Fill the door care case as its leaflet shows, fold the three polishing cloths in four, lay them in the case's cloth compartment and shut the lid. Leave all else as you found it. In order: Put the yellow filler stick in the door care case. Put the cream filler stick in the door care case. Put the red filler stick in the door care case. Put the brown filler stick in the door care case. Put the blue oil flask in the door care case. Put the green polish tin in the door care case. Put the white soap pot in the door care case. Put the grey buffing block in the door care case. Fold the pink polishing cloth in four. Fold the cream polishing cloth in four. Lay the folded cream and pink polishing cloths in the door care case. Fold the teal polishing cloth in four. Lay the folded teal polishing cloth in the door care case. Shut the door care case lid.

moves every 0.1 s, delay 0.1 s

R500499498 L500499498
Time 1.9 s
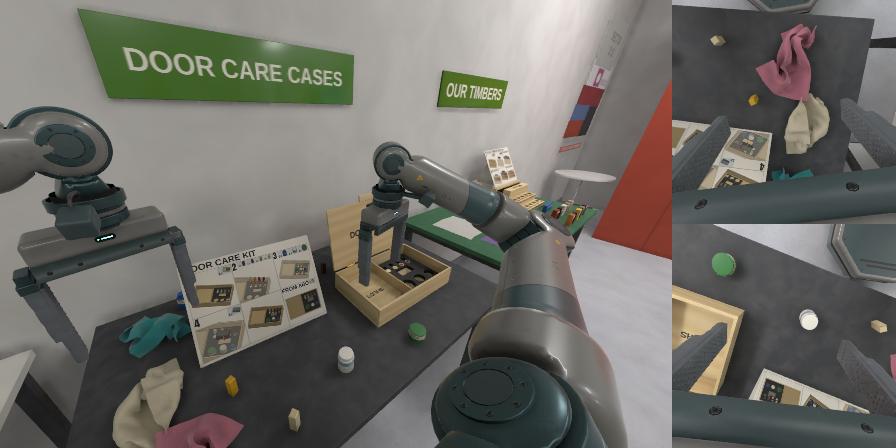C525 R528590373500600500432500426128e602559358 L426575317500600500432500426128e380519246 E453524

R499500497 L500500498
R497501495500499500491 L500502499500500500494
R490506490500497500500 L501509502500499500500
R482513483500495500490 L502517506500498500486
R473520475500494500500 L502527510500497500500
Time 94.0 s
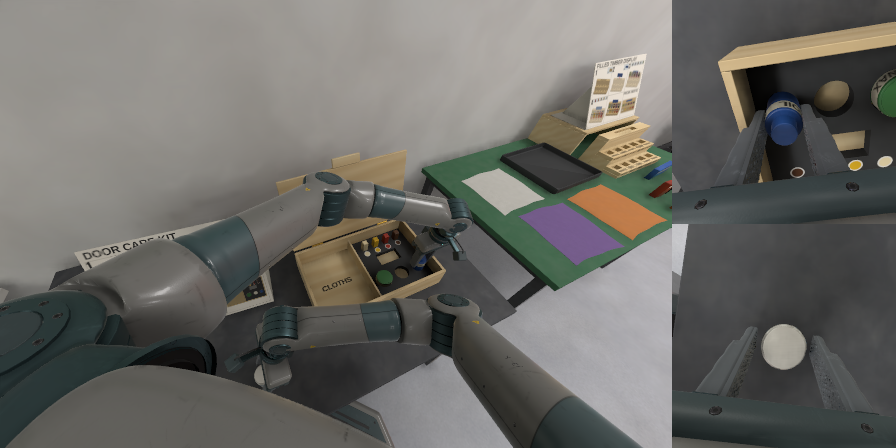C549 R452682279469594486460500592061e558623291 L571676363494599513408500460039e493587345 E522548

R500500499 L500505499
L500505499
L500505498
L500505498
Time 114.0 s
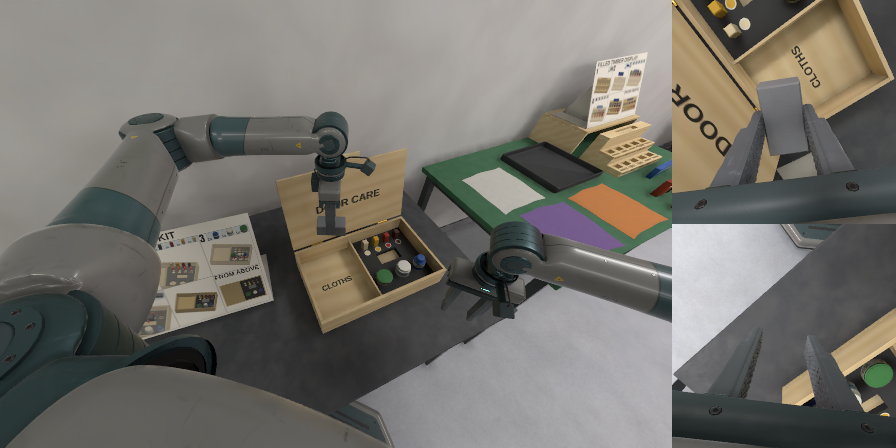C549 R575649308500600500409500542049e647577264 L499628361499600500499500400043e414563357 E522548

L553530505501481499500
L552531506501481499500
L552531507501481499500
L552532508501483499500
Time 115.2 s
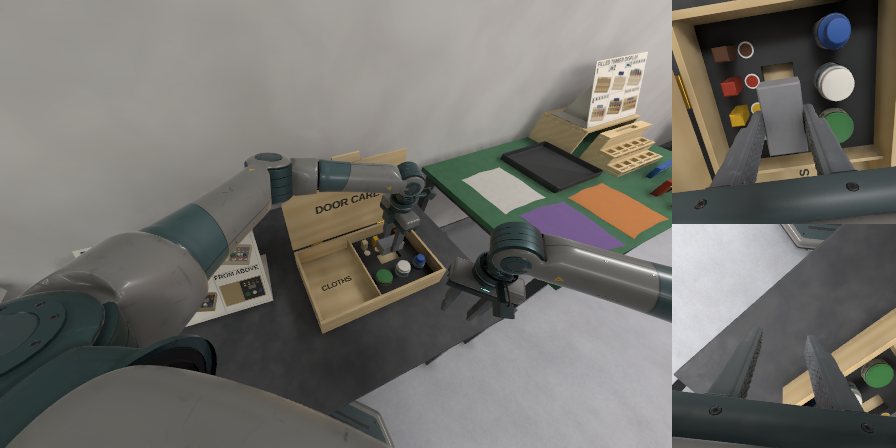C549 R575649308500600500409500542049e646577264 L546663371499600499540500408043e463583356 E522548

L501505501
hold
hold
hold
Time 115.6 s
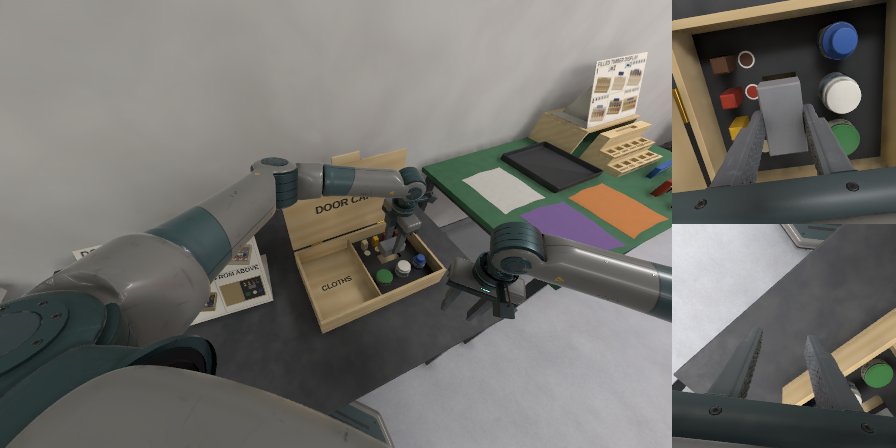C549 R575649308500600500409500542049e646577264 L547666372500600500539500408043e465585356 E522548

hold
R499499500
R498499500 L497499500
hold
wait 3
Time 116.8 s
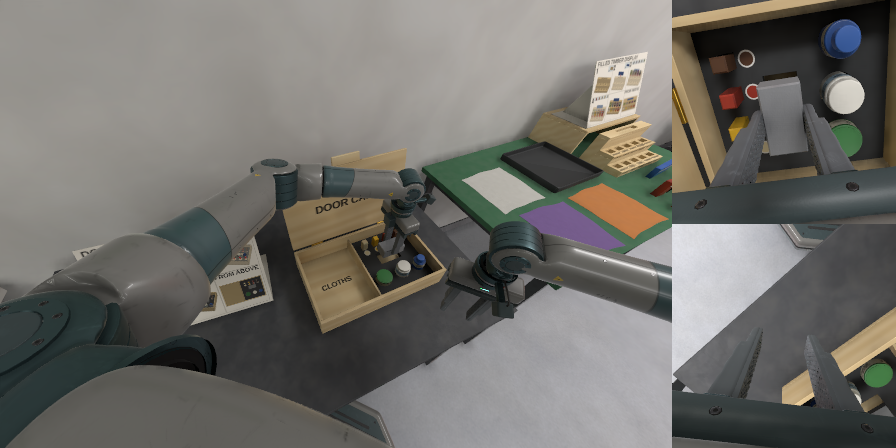C549 R575649309500600500409500542049e646577264 L547668372499600500539500408043e465586355 E522548

L500515499
L500512499
L499509499
hold
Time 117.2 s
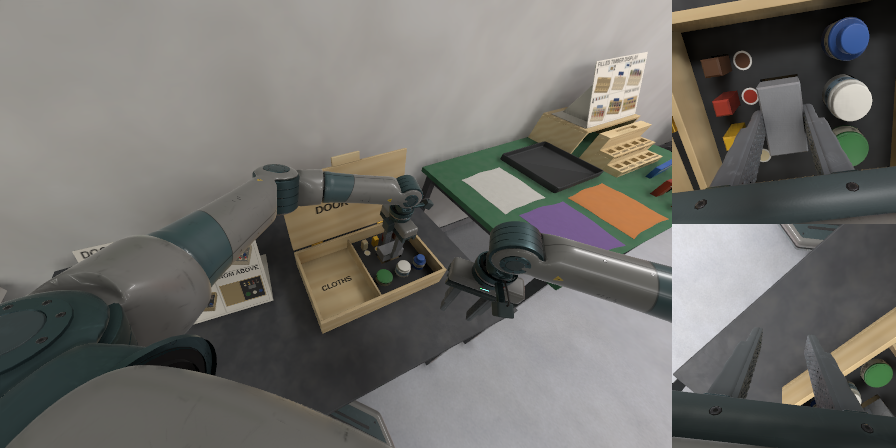C549 R575649309500600500409500542049e646577264 L547673372500600500540500408043e465589354 E522548

hold
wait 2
L500500499
L500502499500501500500
L500503499
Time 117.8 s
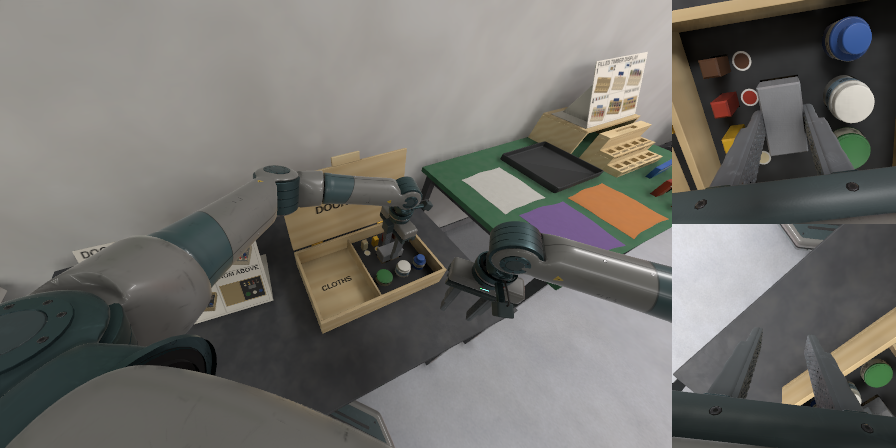C549 R575649309500600500409500542049e646577264 L547674372500600500539500408043e465589354 E522548

L499504499
L499504499
L499505499
L499505500
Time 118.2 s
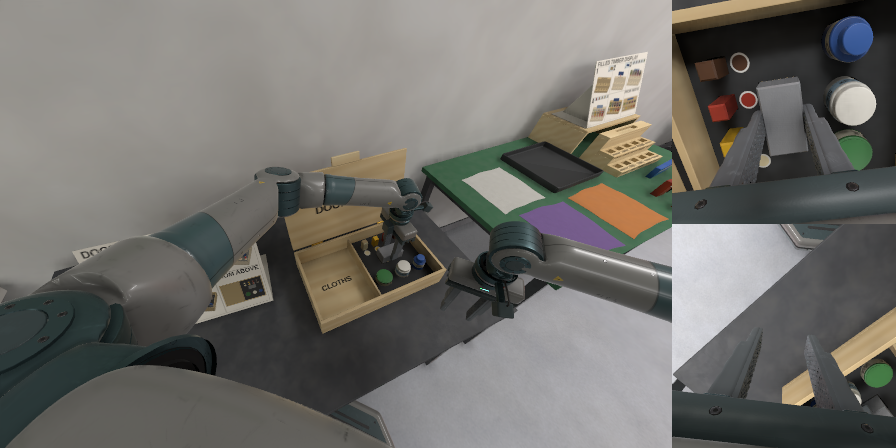C549 R575649309500600500409500542049e646577264 L547676372500600500539500408043e466590354 E522548

L499499499
hold
hold
hold
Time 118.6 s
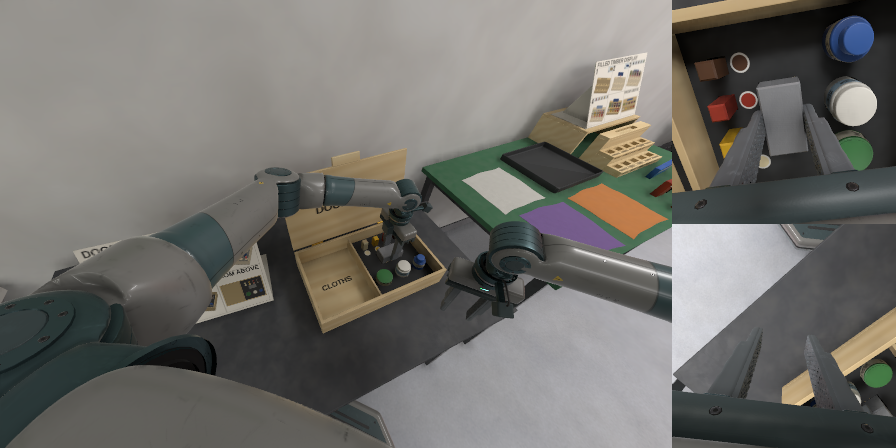C549 R575649309500600500409500542049e646577264 L547676372501600500539500408043e466590354 E522548

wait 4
L498498499
hold
hold
L498499500
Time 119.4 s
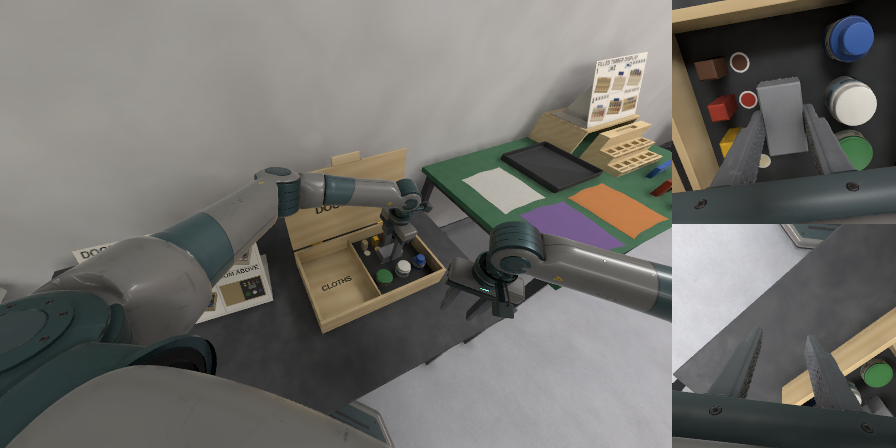C549 R575649309500600500409500542049e646577264 L547676372500600500539500408043e465590354 E522548

L498501500
L499503500
L499504499
L499505499
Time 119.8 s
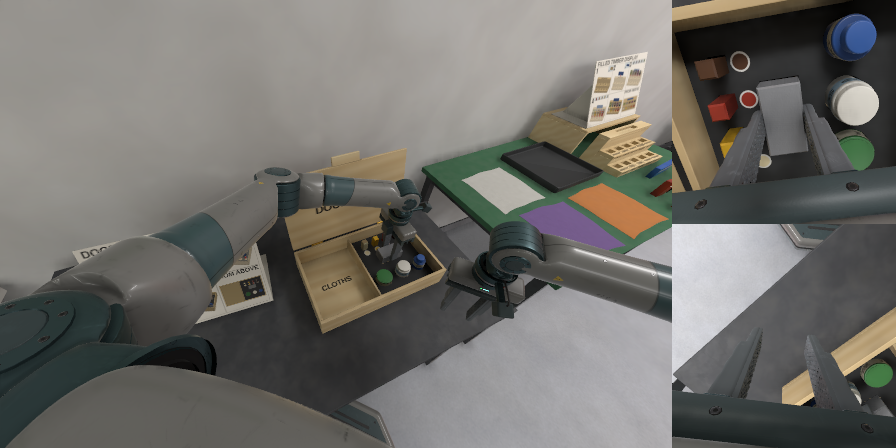C549 R575649309500600500409500542049e646577264 L547677372500600500539500408043e465590354 E522548

L499505499
L499505499
L499504499
L499504499
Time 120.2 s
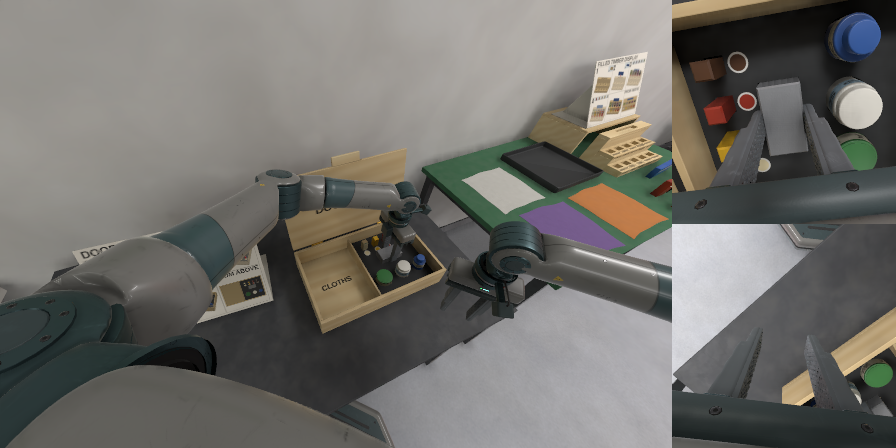C549 R575649309500600500409500542049e646577264 L547679372500600500539500408043e466591353 E522548

L499504499
L499504499
L499504500
L499499499
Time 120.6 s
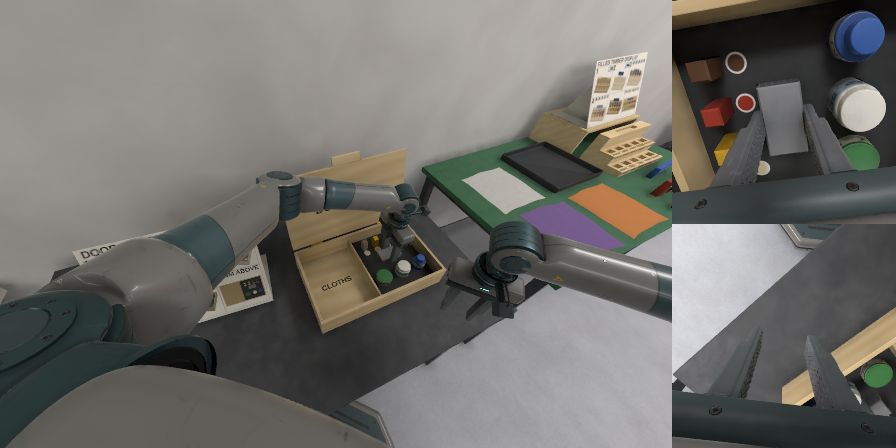C549 R575649309500600500409500542049e646577264 L547680372500600500539500408043e466592353 E522548

hold
hold
hold
hold
hold
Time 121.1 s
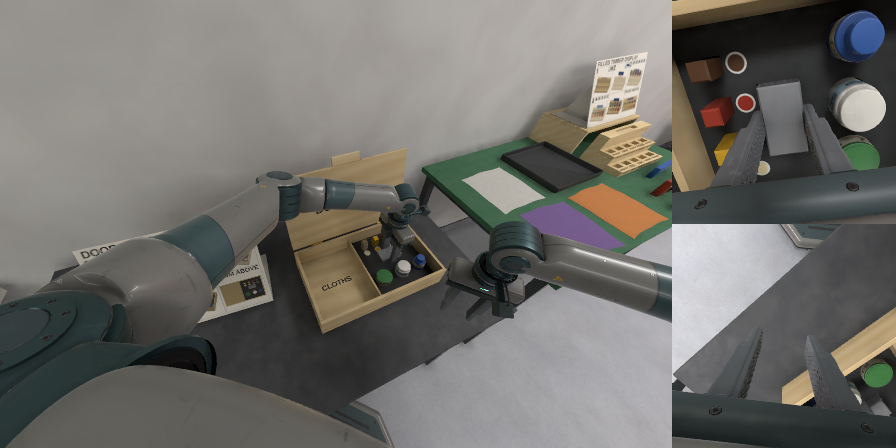C549 R575649309500600500409500542049e646577264 L547680372500600500539500408043e466592353 E522548

L499499500500500500510
L499499500500500500509
hold
hold
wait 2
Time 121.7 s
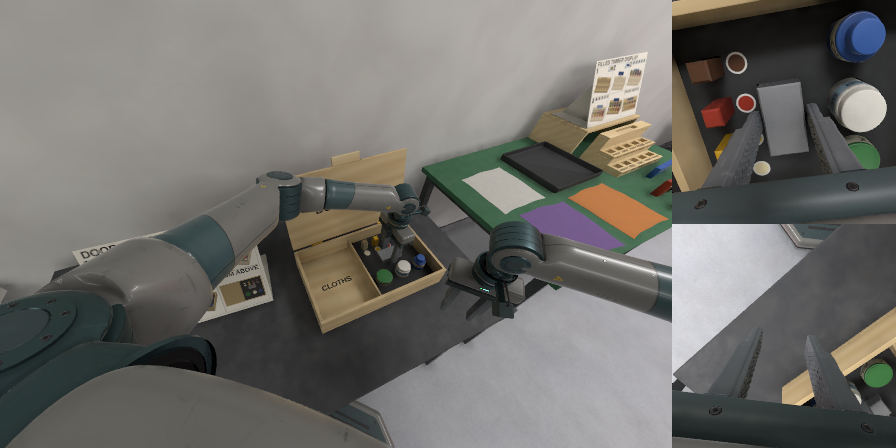C549 R575649309500600500409500542049e646577264 L547680372500600500539500408052e466592353 E522548

L499496499
L499492499
L499483499
L499474499
L499465499
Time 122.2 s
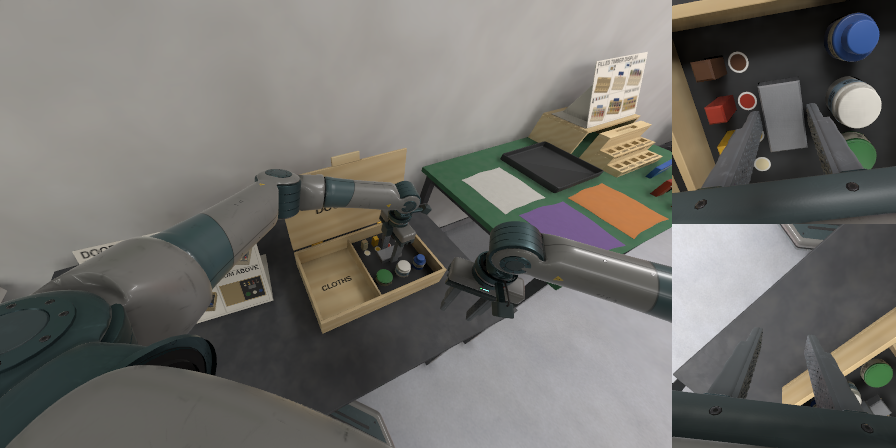C549 R575649309500600500409500542049e646577264 L547677372500600500539500408052e466591353 E522548

L499460499
L498458499500501500500
L495460498500503500500
L489465497500507500500
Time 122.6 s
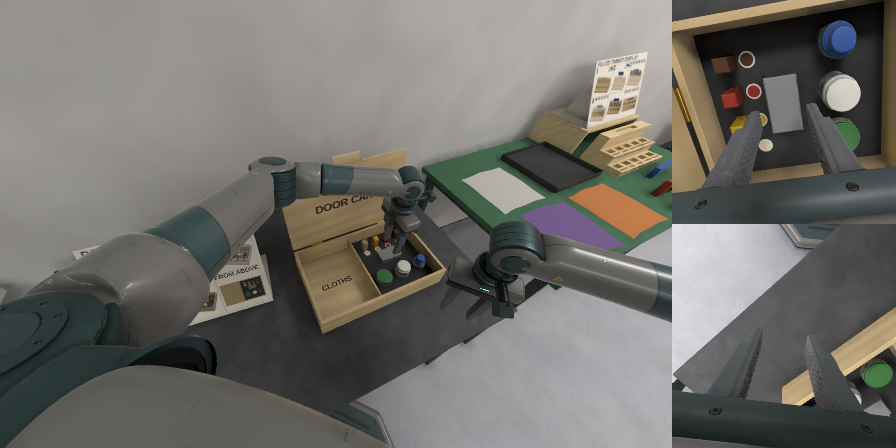C549 R575649309500600500409500542049e646577264 L547664372501600500538500408052e464585356 E522548

L483472495500512500497
L477477494500517501500
L473481493500520501500
L471482493499522501500
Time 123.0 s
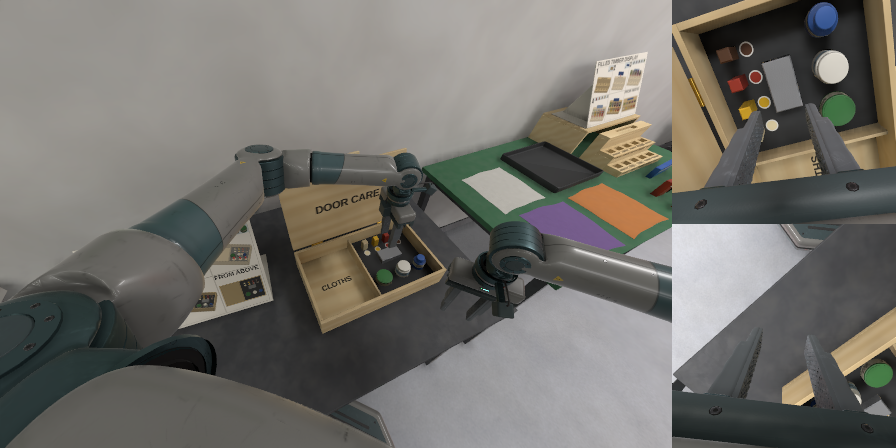C549 R575649309500600500409500542049e646577264 L541654371500600501524501403049e458579358 E522548

L470483492499522500497
L470483492499522500500
L470483492500522500500
L471483492500522501500
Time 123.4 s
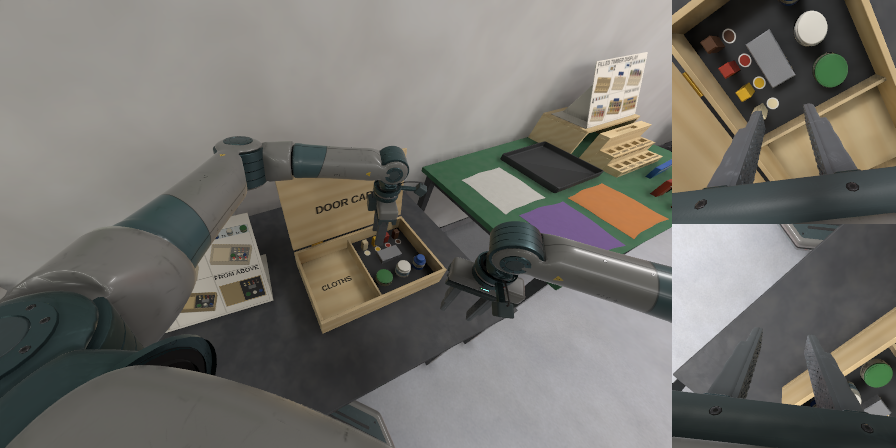C549 R575649309500600500409500542049e646577264 L532649368501600501498501400046e448575360 E522548

L471483492499522501496
L471484492499522501500
L470483493499522500500
L470483492500522500500
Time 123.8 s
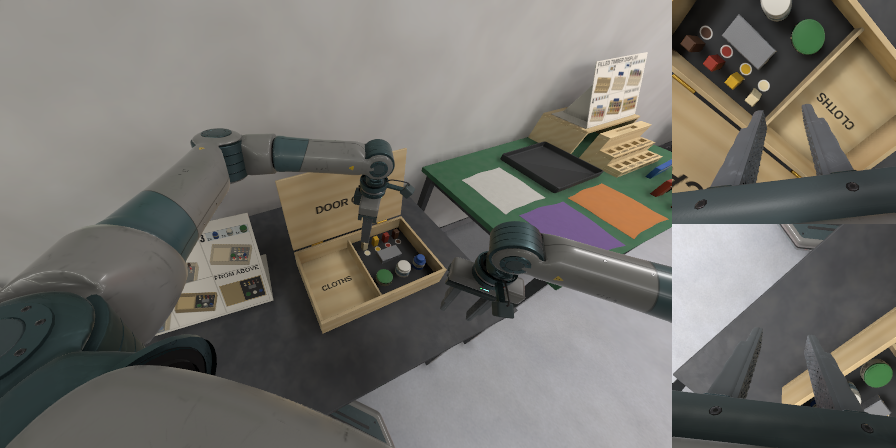C549 R575649309500600500409500542049e646577264 L522643366500600500472500404042e438571361 E522548

L471483492500522500497
L471483492500522501500
L471483493500522501500
L471483492499522501500
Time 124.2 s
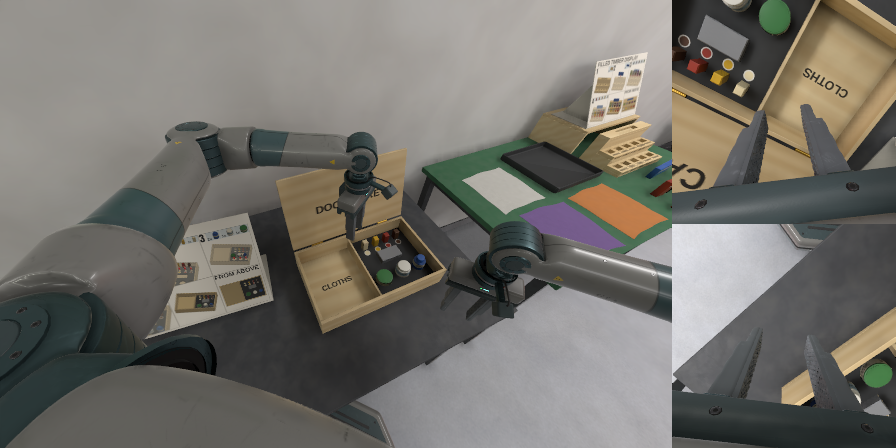C549 R575649309500600500409500542049e647577264 L512638364500600501448501415039e428567360 E522548

L472484492499522500497
L473485492499521500500
L475486494500519500500
L482489495500514501500
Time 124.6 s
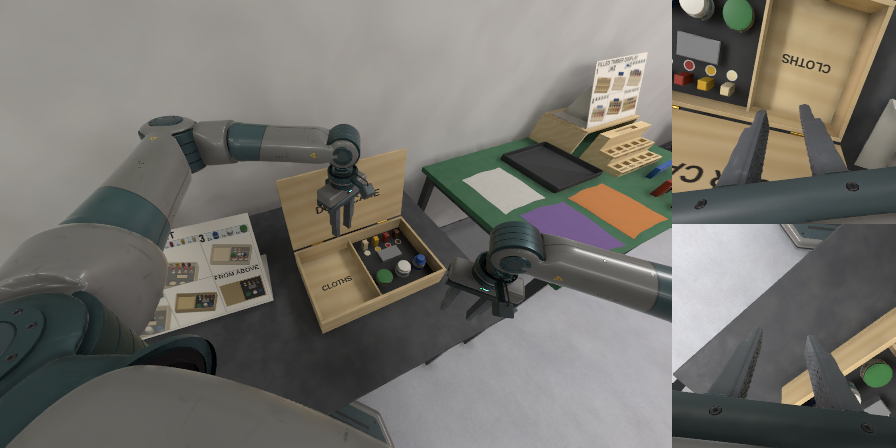C549 R575649309500600500409500542049e647577264 L503633362500600500428501431036e419564358 E522548

L489492496500508501500
L495496498500504501500
L498498498
hold
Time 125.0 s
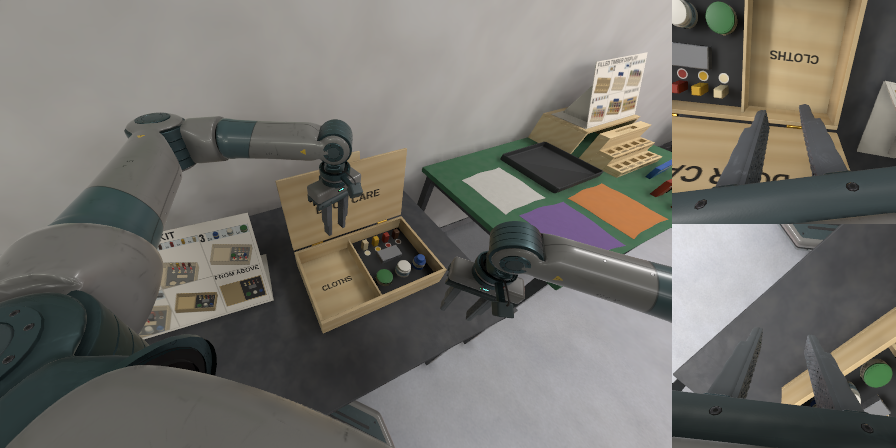C549 R575649309500600500409500542049e647577264 L499630361500600500421500438036e414562357 E522548

hold
hold
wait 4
B498500503
B494502510
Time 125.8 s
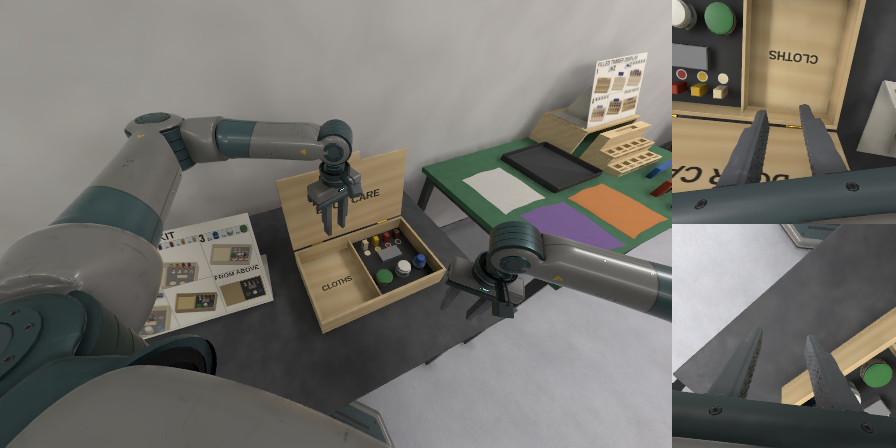C549 R575649309500600500409500542049e647577264 L499630361500600500421500439036e414562357 E522548

L500499498 B488504521
B481506532
B474507543
B468508552
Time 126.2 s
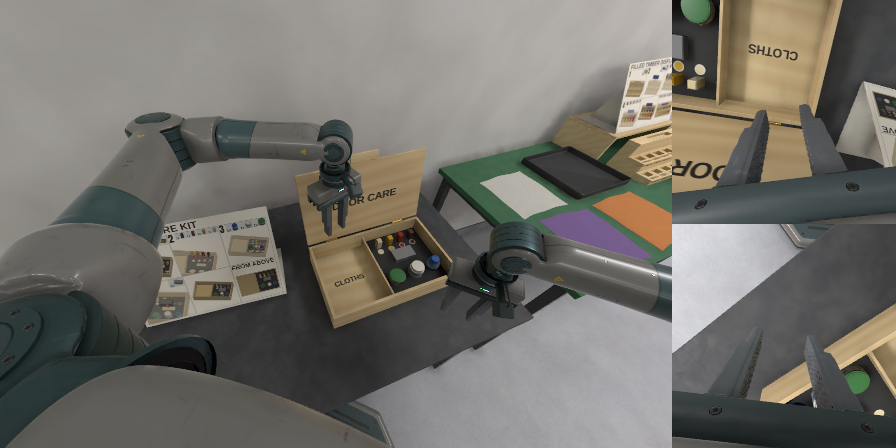C549 R574649308500600500409500542049e647577262 L499631360499600500421499439036e417562359 E522548

B463509560
B460510566
B457511572
B454511576
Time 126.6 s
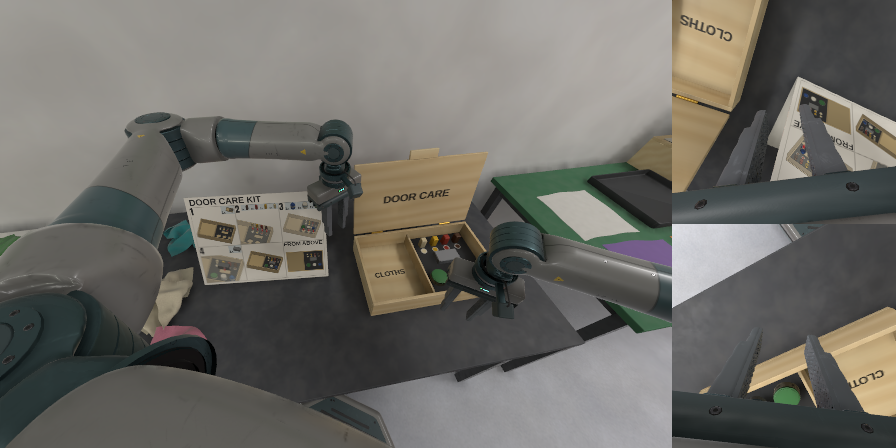C549 R575649308500600500409500542049e649577261 L499630360500600500421500439036e420562361 E522548

B453511577
B454511577
B455511576
B456511573
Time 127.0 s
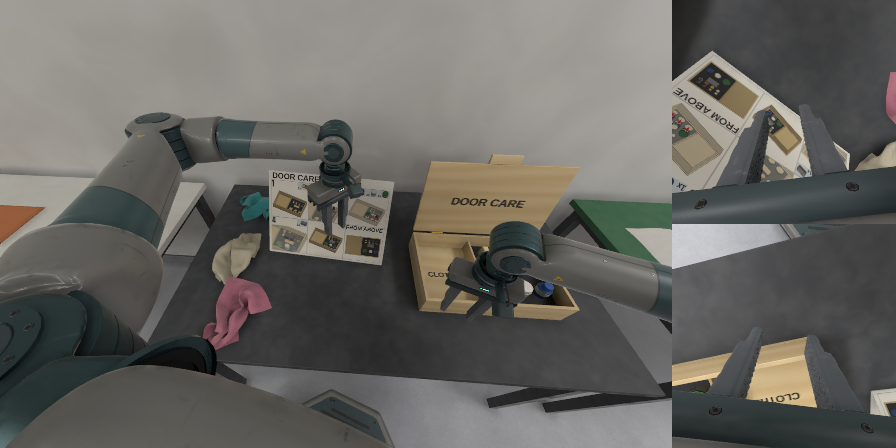C549 R575649308500600500409500542049e650577261 L499630360500600500421500439036e421562362 E522548

B459510567
L501499499500500500500 B464509561
B469508553
B474507544
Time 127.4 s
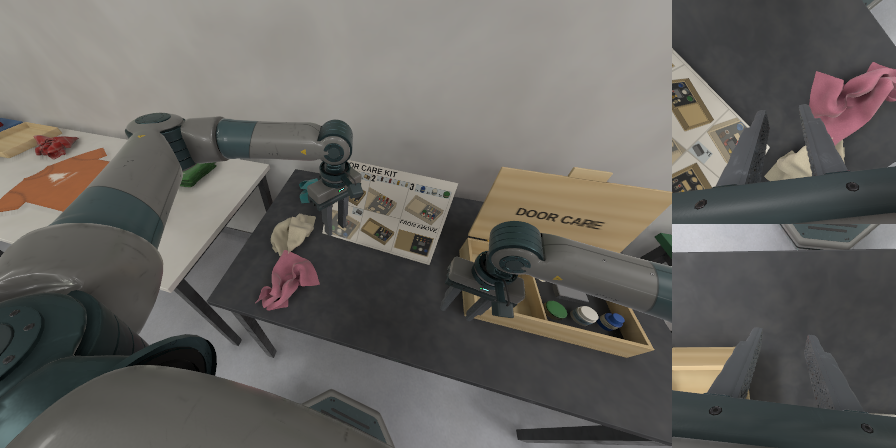C549 R575649309500600500409500542049e650577263 L500630361500600500421500439036e419562361 E522548

B480506534
B486504523
L501499499 B493502511
hold
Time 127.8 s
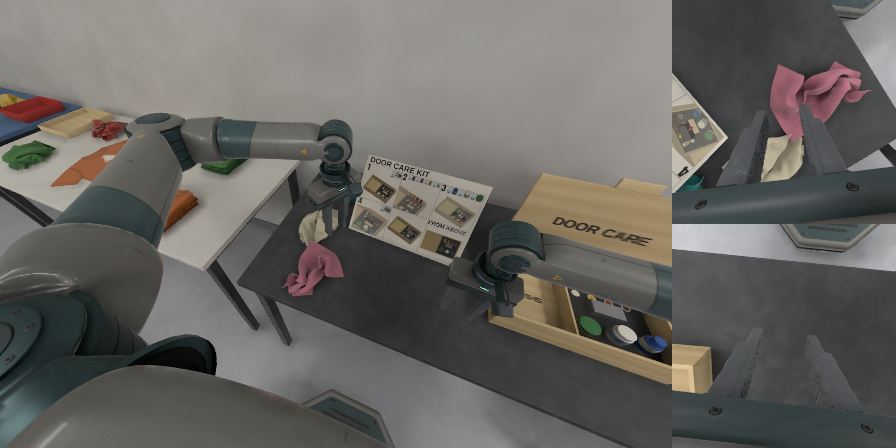C549 R575649309500600500409500542049e648577264 L500631361500600500421500439036e416562359 E522548

hold
hold
hold
hold
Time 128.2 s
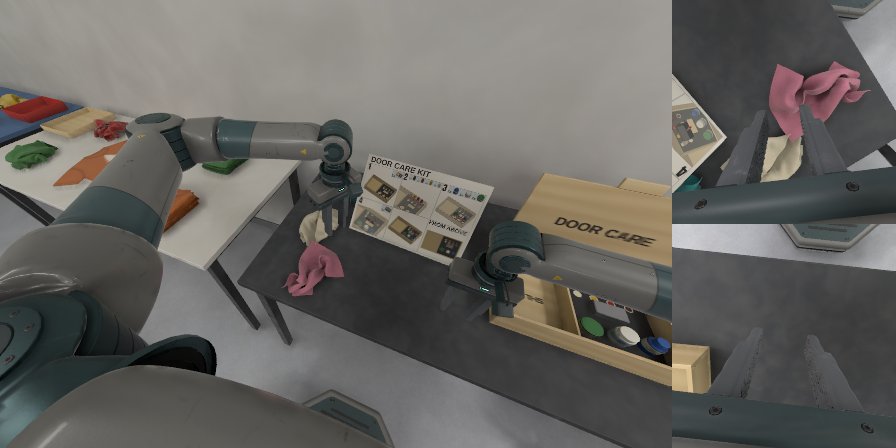C549 R575649309500600500409500542049e646577264 L499631361500600500421500439036e414562357 E522548

hold
hold
hold
R500500499 L500500499
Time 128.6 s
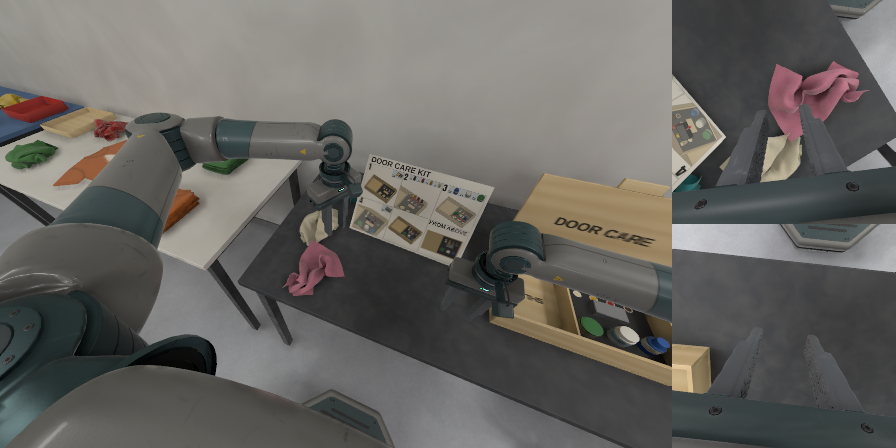C549 R575649309500600500409500542049e647577264 L499630361500600500421500439036e414562357 E522548

R500505499e500506501 L500505499e501506500
R499513499e500515501 L499513498e501515500
R499522499e500524500 L499522499e501524500
R500528499e499528500 L500528499e502529500
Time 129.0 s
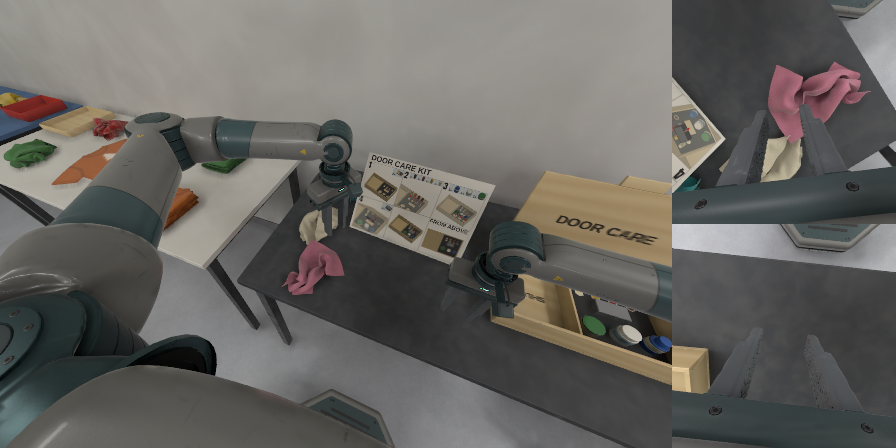C549 R575649309500600500409500542049e647576264 L499630361500600500421500439036e414561358 E522548

R500531499e499529500 L500530499e502530500
R500528499e499528500 L500528499e502528500
R500521499e500523501 L500521499e501523501
Re500515501 Le501515501
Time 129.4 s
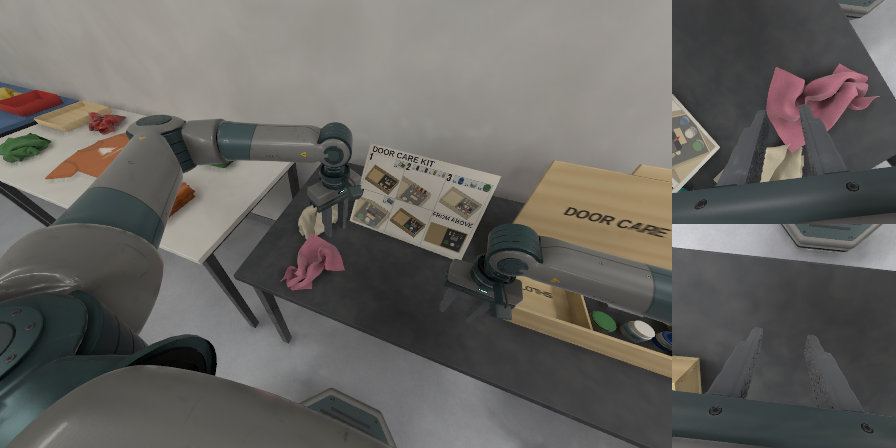C549 R575651309500600500409500542049e646577264 L499632361500600500421500439036e414562357 E522548

hold
hold
hold
hold
E490502
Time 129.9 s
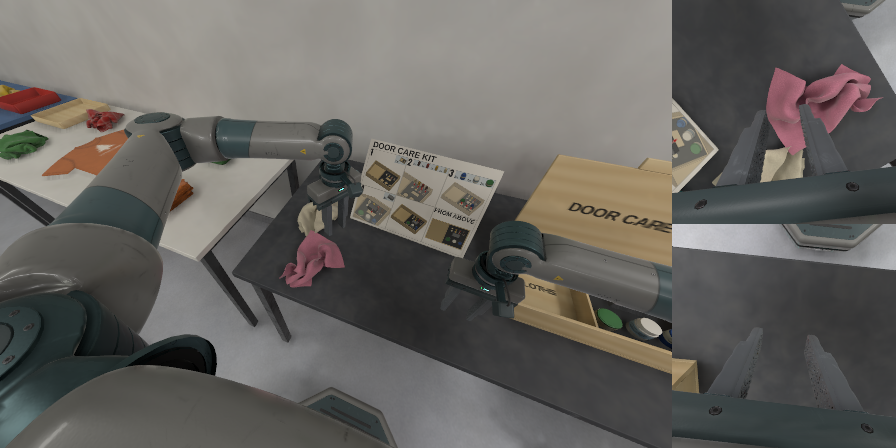C549 R575649309500600500409500542049e647577264 L499630361500600500421500439036e414562358 E522548

E466506
E438511
E421514
E426514
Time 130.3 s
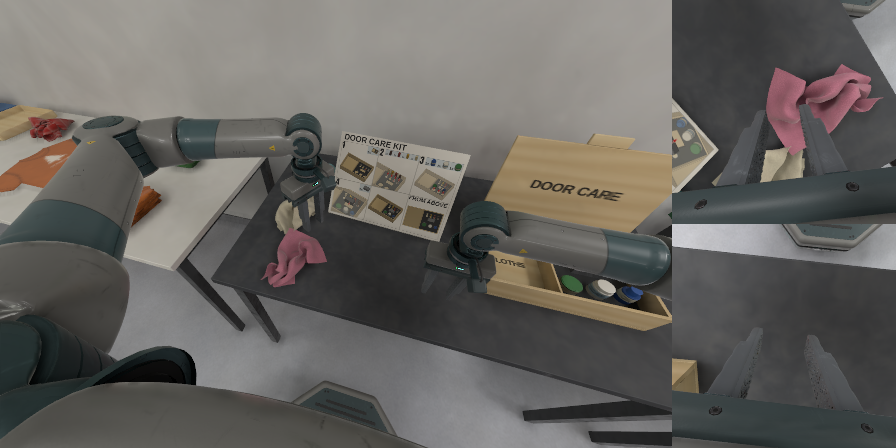C550 R561648320500600500404500527049e639576288 L478630359500600500432500427036e395561342 E513550

E450509
hold
hold
hold
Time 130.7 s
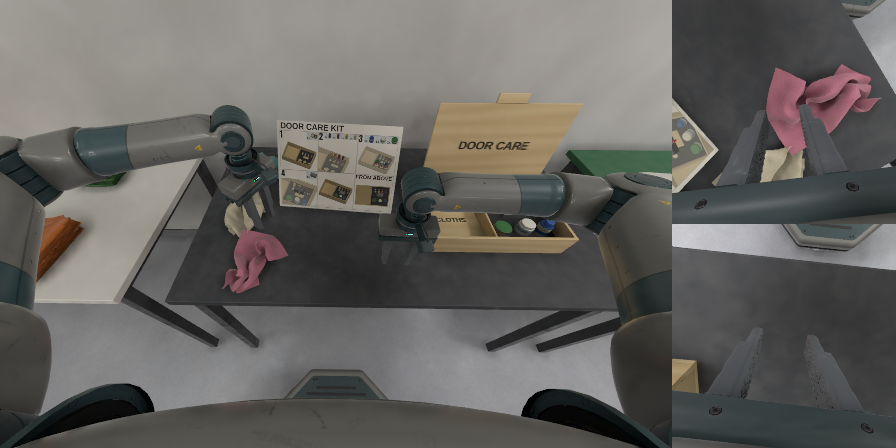C553 R540648332500600500400500506049e624575317 L451629352500600500449500414036e373561318 E500552

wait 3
R497499500500499500500 L498499500
R491499501500498500500 L494500502500499500500
R478499503500496500500 L484502506500497500500
R465500506500493500496 L474504511500495500500
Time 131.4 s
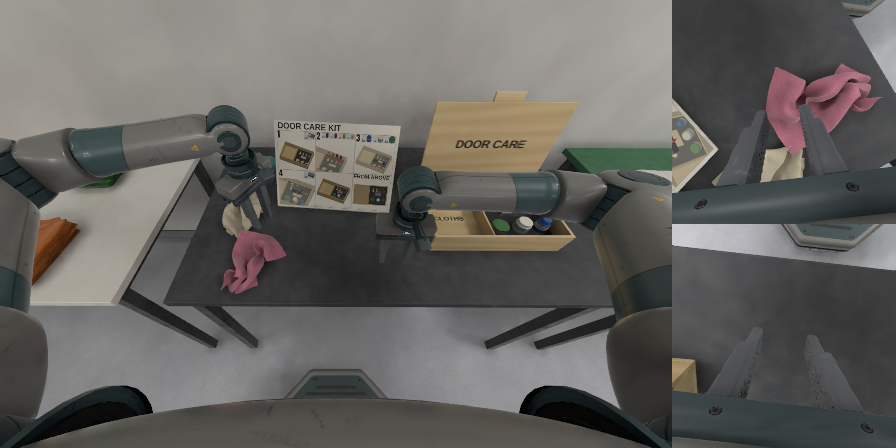C553 R539648332500600500400500504049e622575318 L449629352500600500450500413036e372560317 E500552

R453500509500490500500 L463506517500493500500
R445500511500488500500 L456508520500492500500
R442499512501488500500 L452508522501491500500
R441499512501488500495 L451508522501491500500
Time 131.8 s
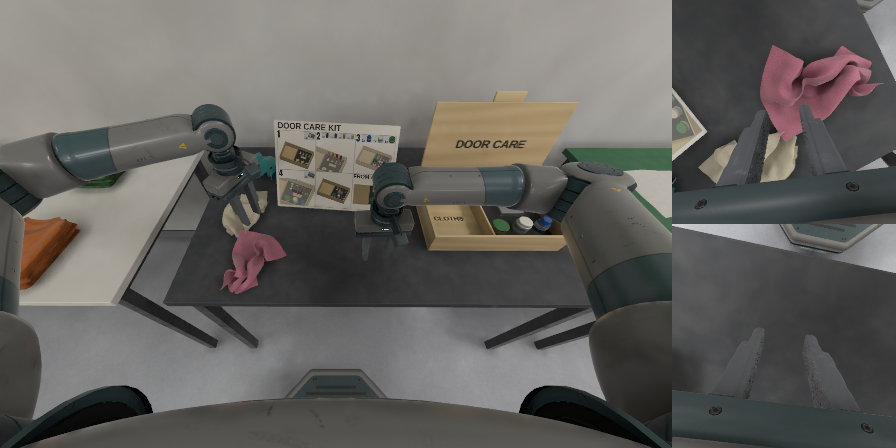C553 R525648335500600499400500494045e609577326 L439631357500600500456500410036e367561312 E500552

R441499511501488500500 L451508522501491500500
R441500511500488501500 L452508522500491500500
R441502511500488501500 L454507521500492501500
R441505511501488501500 L459506519501492501500
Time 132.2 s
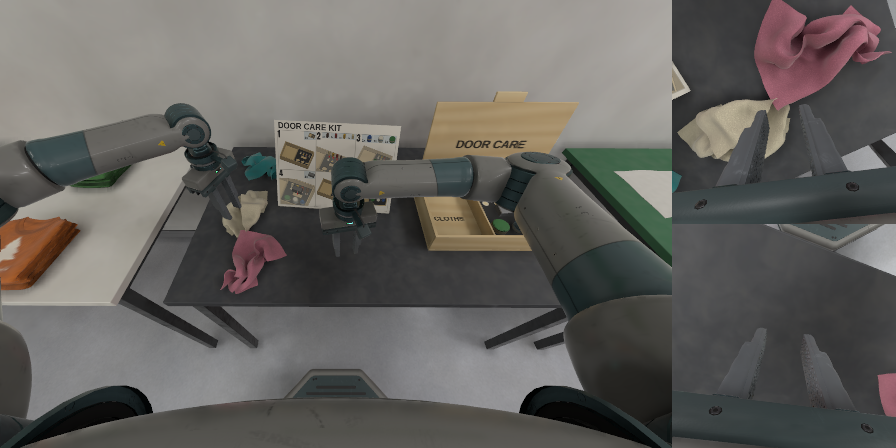C553 R505648339501600500402501480040e589578334 L422634365500600500466500406036e361562306 E500552

R441508510501489501500 L470504514501494501500
R442510509501489501497 L480502509
R442512509501489501500 L490500504
R442512509501489501500
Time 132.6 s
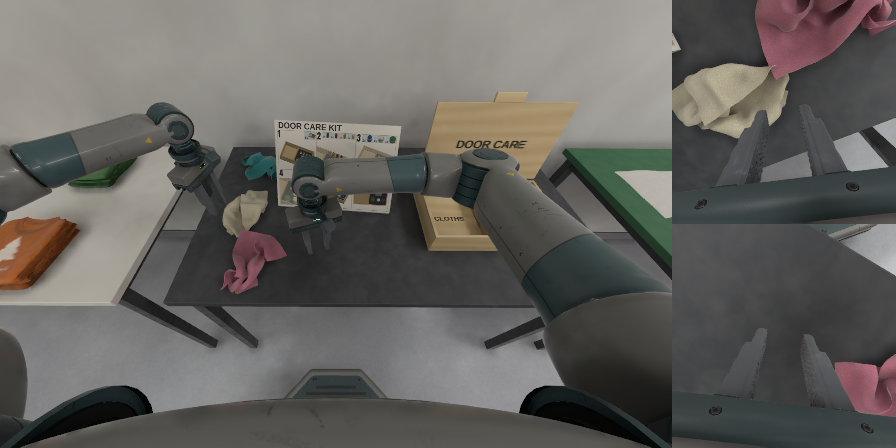C553 R485651343501600499406500467037e569578337 L411636371500600500473500404036e359562303 E500552

R442512509501490501500
R444512509501490500500 L501499499
R449514508501491500500 L501499499
R457516507501492501500
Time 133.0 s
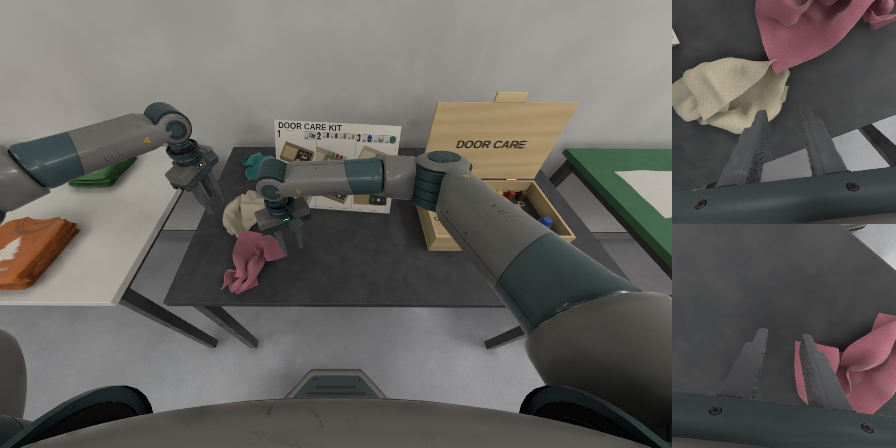C553 R465655347501600499410500455037e549580337 L409637371500600500473500404036e359562303 E500552

R471519504501495501500
R484522502501497501500 L502498499500499500500
R494523501
R499521500
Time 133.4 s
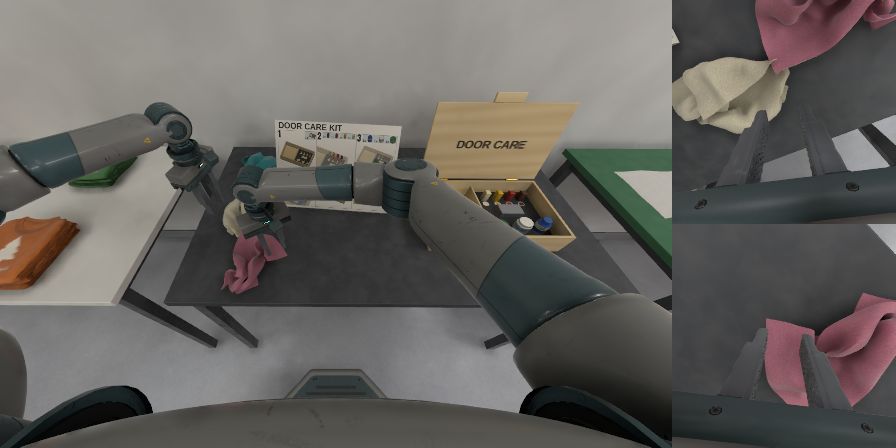C553 R453662349501600499414500449037e536582334 L410637371500600500474500404036e360562303 E500552

R500516499 L501499499
R501510499
hold
hold
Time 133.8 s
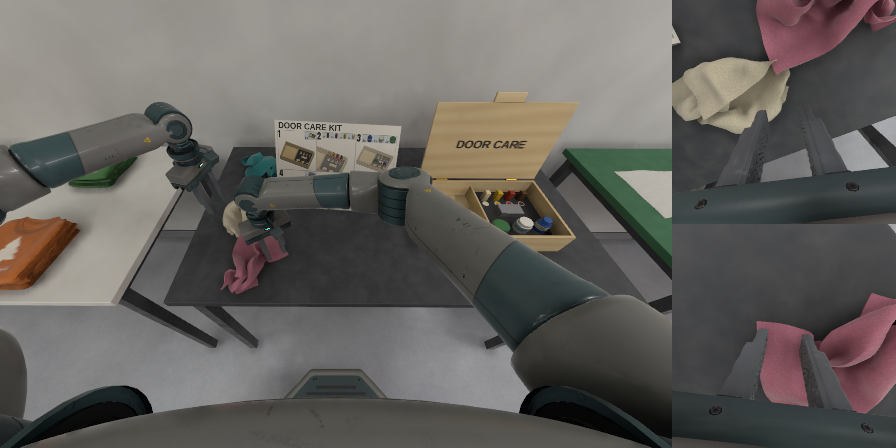C553 R452668349500600500414500449037e534585332 L410637371500600500474500403036e359563303 E500552

hold
hold
R501499499
hold
R502499499
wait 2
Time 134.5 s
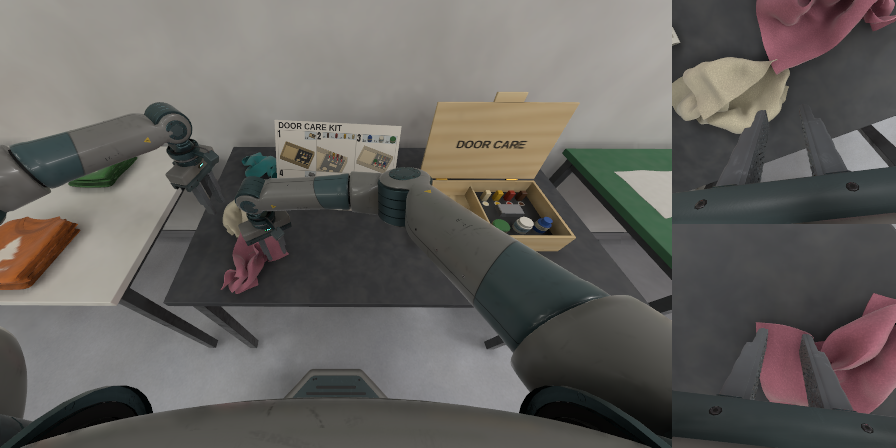C553 R452668349500600500414500449037e535586332 L410637371500600500474500403036e359563303 E500552

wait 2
R501500499
R501501499
R501503499
R501504499
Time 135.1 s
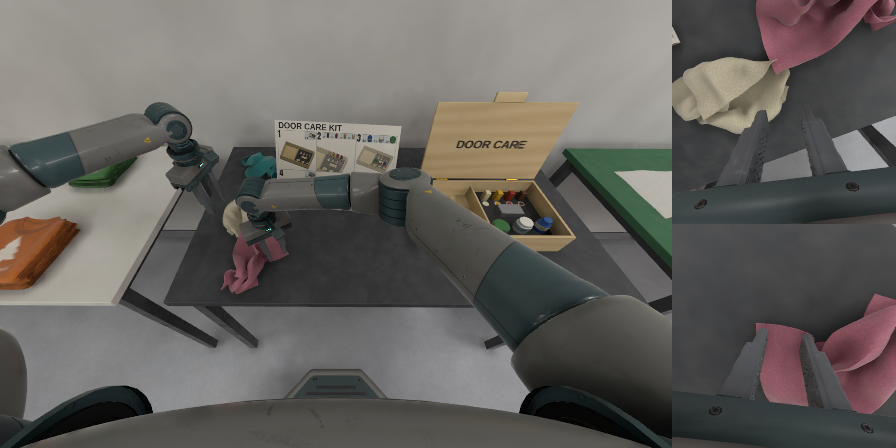C553 R452669349500600500414500449037e535586332 L410637371500600500474500403036e359563303 E500552

R501504499500500500497
R501504499
R501499499
hold
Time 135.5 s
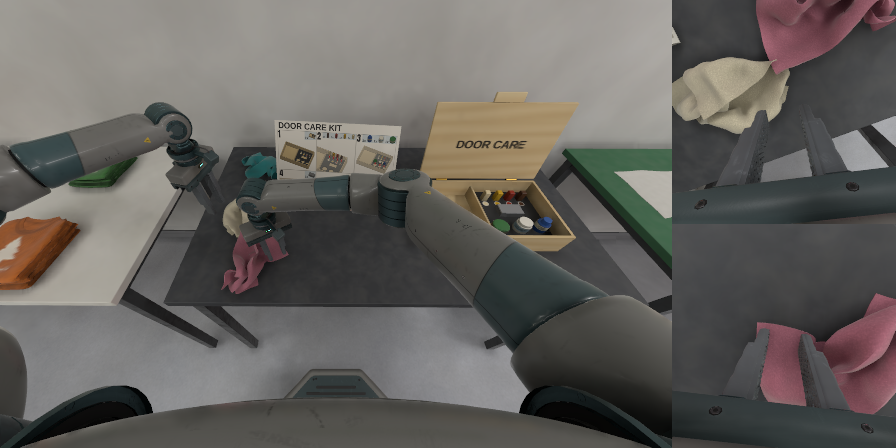C553 R452670349500600500414500449034e535586332 L410637371500600500474500403036e359563303 E500552

hold
hold
R502499499500500500503
hold
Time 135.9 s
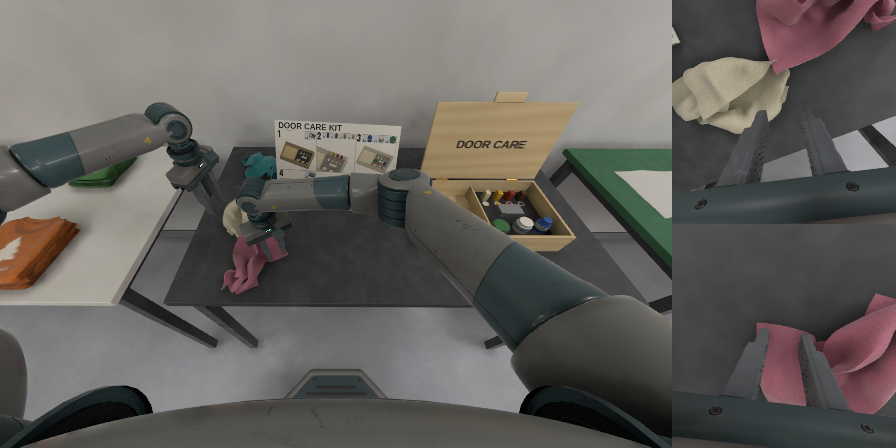C553 R452669349500600500414500449034e535586332 L410637371500600500474500403036e360563303 E500552

hold
R501500499500500500497
R501501499
R501502498
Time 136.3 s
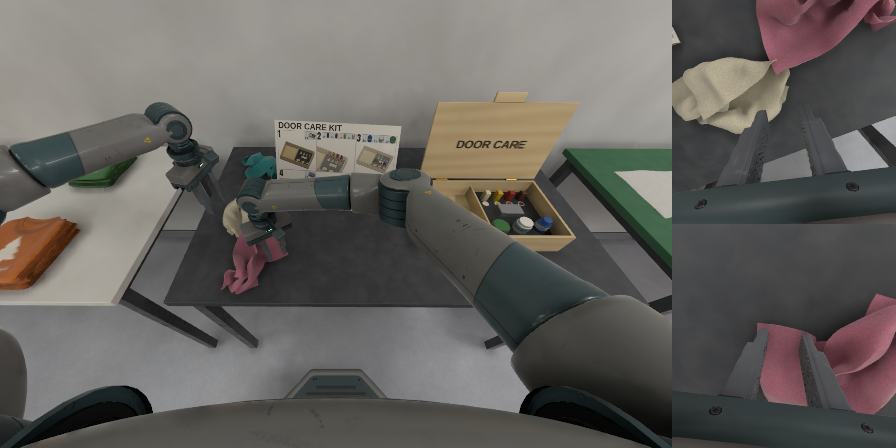C553 R452669349500600500414500449034e535586332 L410637371500600500474500403036e359563303 E500552

hold
hold
R501502499500500500496
hold
R502502499500500499495
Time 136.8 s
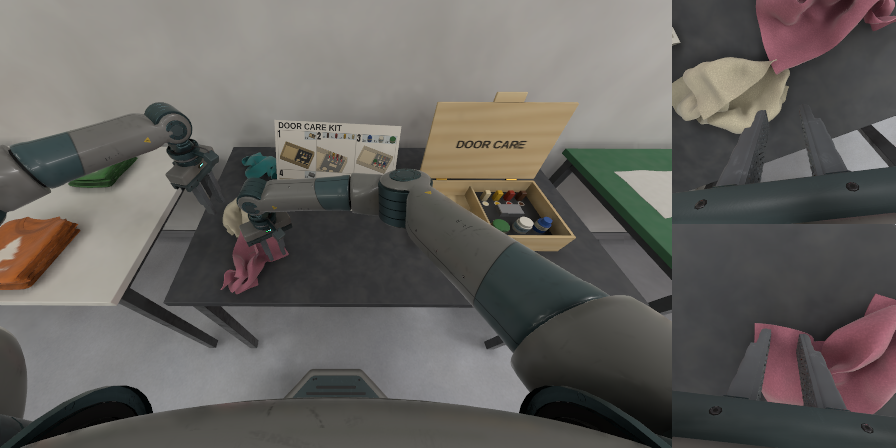C553 R452670349499600500414499449030e535586332 L410637371500600500474500403036e359563303 E500552

hold
R502501499500500499494
hold
R502502499500500499496
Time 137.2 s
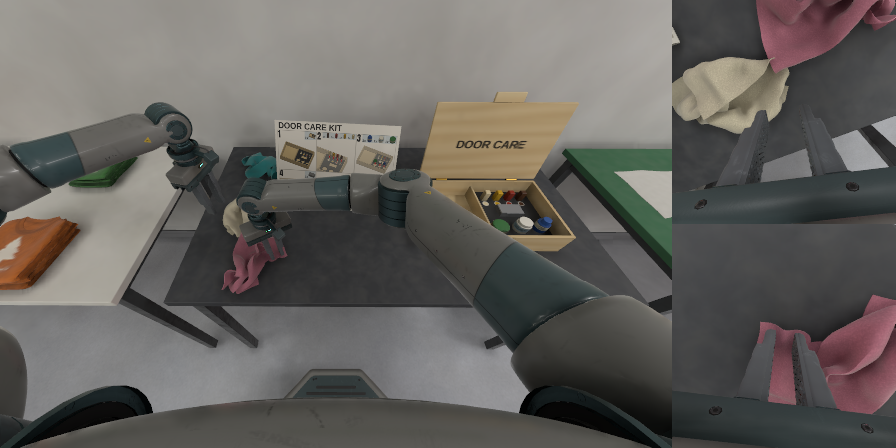C553 R452670349499600500414499449020e535586332 L410637372500600500474500403036e359563303 E500552

hold
R502502499500500500495
hold
R502501500501500500494
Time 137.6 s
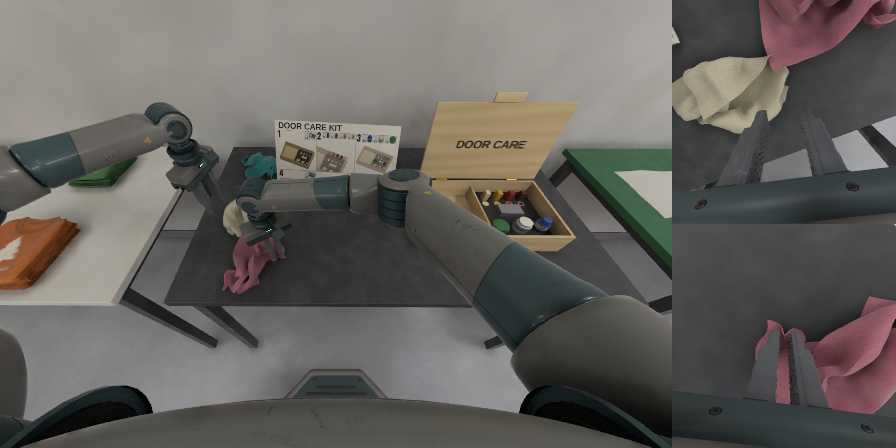C553 R452670349500600500414499448011e534586332 L410637371500600500474500403036e359563303 E500552

R502502499501500499494
hold
hold
hold
